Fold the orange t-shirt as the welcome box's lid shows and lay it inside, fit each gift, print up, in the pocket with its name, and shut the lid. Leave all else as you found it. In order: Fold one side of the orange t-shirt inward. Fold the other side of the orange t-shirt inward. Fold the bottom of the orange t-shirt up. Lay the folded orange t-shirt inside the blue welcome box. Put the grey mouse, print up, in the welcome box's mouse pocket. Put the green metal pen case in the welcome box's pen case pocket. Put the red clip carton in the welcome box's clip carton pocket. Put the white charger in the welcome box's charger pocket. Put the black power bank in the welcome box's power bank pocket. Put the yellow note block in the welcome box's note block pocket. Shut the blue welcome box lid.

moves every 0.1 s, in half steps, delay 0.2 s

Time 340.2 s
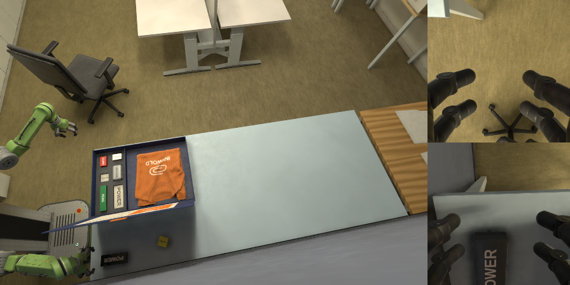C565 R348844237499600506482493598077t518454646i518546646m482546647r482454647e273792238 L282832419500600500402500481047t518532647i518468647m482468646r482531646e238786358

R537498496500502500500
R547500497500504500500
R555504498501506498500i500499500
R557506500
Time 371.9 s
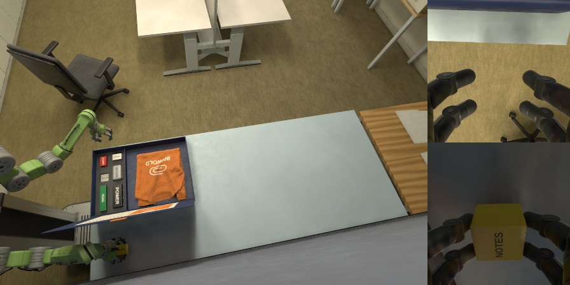C565 R387846251524597505482500598045t518470646i518531646m482530646r482470646e301814242 L331848419500600500402500481047t518532647i518468647m482468646r482531646e287802358

B480501500
B466502500
B453503500
B443504500
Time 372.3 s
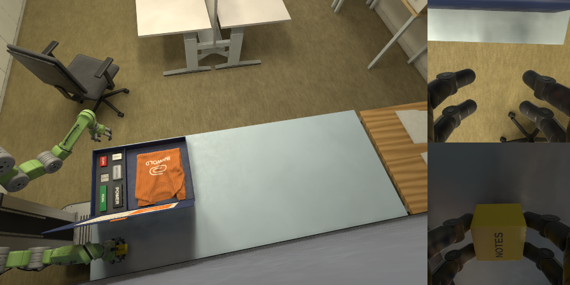C565 R385847251523597505482500598045t518470646i518531646m482530646r482470646e297814241 L329848419499600500402499481047t518532647i518468647m482468646r482531646e283802358

B437504500
B436504500
B439504500
B445504499
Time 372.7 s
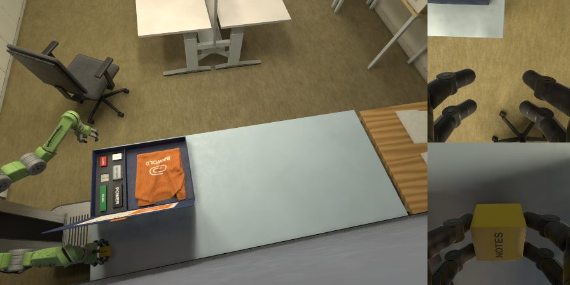C565 R357846247524597505482500598045t518470646i518531646m482530646r482470646e268814238 L302847416500600500402500481047t518532647i518468647m482468646r482531646e254802355

B454503499
B465502500
B479501501
B492503500
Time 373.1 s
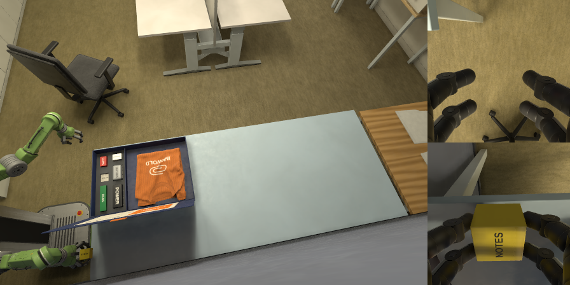C565 R336846245524597505482500598045t518470646i518531646m482530646r482470646e249814236 L280848414500600500402500481047t518532647i518468647m482468646r482531646e235802353

B496510500
B492522500
B485535500
B480547500
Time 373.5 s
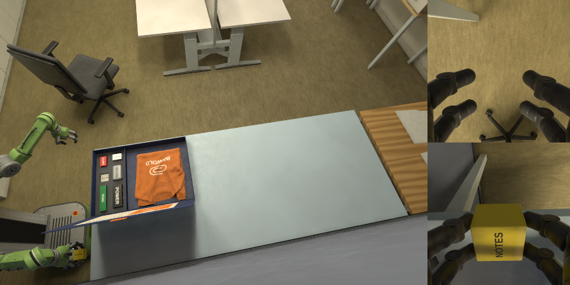C565 R332846245524597505482499598045t518470646i518531646m482530646r482470646e246814237 L276847414500600501402500481047t518532647i518468647m482468646r482531646e232802354

B476554501
R492494504498500499500 B475558501
B476557501
B478553500
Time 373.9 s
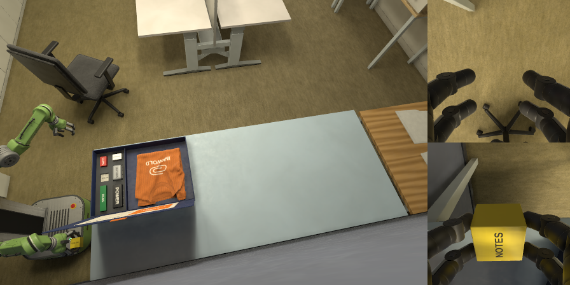C565 R319845265524597505482500598045t518470646i518531646m482530646r482470646e232814259 L263848434500600500402500481047t518532647i518468647m482468646r482531646e218802376

B481545500
B485536500
B490523501
B495510500
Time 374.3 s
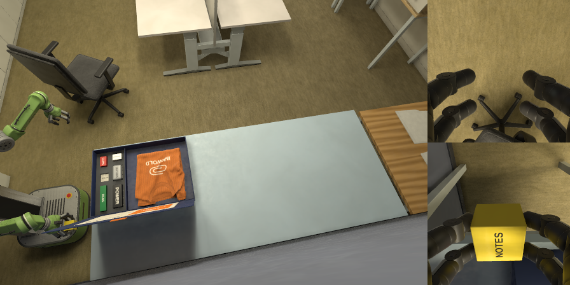C565 R309846283524597504482500598045t518470646i518531646m482530646r482470646e223814273 L253848452500600500402500481047t518532647i518468647m482468646r482531646e209802390

hold
hold
hold
hold
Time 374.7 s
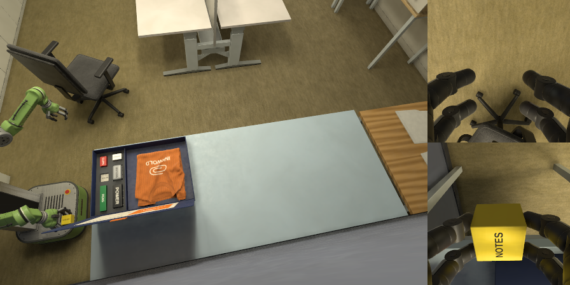C565 R305846288524597504482500598045t518470646i518531646m482530646r482470646e219814279 L249848456500600500402500481047t518532647i518468647m482468646r482531646e205802395

hold
hold
hold
hold
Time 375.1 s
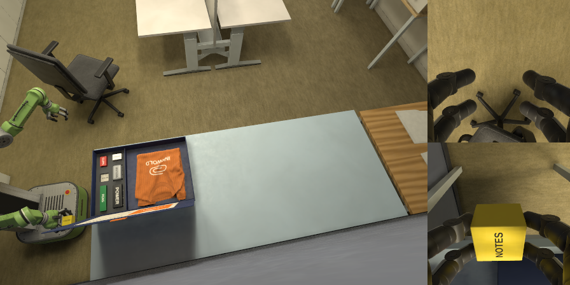C565 R305846288524597504482500598045t518470646i518531646m482530646r482470646e219814279 L249848457500600500402500481047t518532647i518468647m482468646r482531646e205802396

hold
hold
R498494509
R500488523
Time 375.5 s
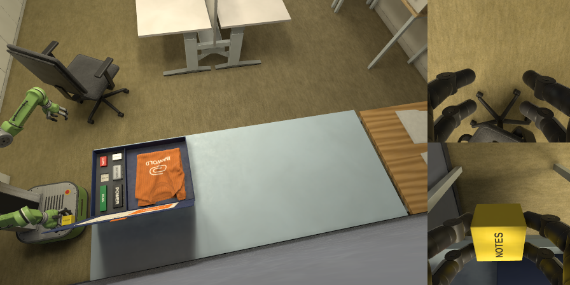C565 R305846288524597505482500598045t518470646i518531646m482530646r482470646e219814279 L249848456500600500402500481047t518532647i518468647m482468646r482531646e205802396

R502480535
R505476548
R509474559
R511472566
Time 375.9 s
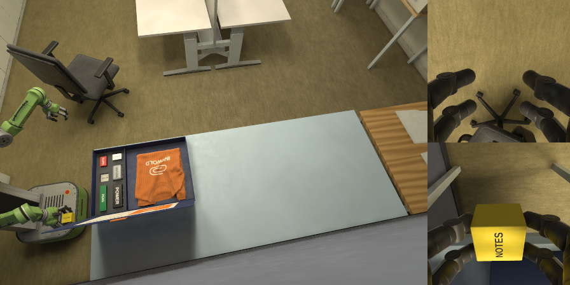C565 R305843293524597504482500598045t518470646i518531646m482530646r482470646e221813280 L249848456500600500402500481047t518532647i518468647m482468646r482531646e205802396

R513474570
R516476569
R517480568
R519484569
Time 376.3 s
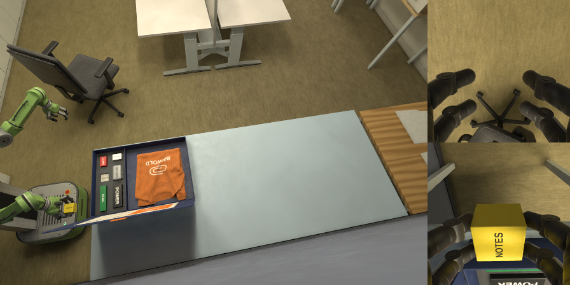C565 R308838307524597504482500598045t518470646i518531646m482530646r482470646e228811285 L249848456500600500402500481047t518532647i518468647m482468646r482531646e205802396

R520486570
R525486571
R526488570
R529490570
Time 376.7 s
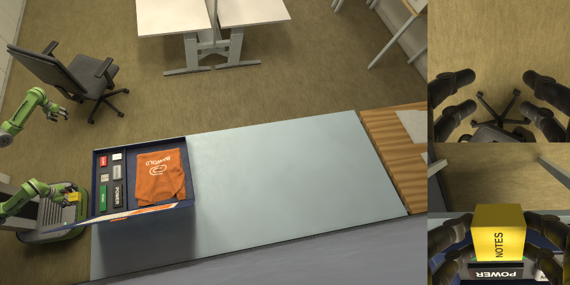C565 R313835322524597504482500598045t518470646i518531646m482530646r482470646e236808292 L249848456500600500402500481047t518532647i518468647m482468646r482531646e205802396

R531492566
R536492563
R542496557
R547500551
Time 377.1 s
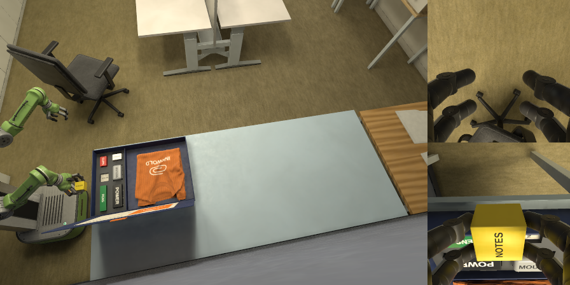C565 R319834337524597504482501598045t518470646i518531646m482530646r482470646e245803300 L249848457500600500402500481047t518532647i518468647m482468646r482531646e205802396

R549506547
R553510543
R552514537
R549514529
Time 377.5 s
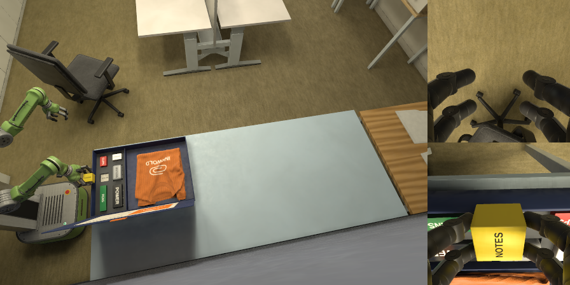C565 R329835349523597504482501598045t518470646i518531646m482530646r482470646e254797308 L249848457500600500402500481047t518532647i518468647m482468646r482531646e205802396

R538512520
R527508511
R513504503
hold
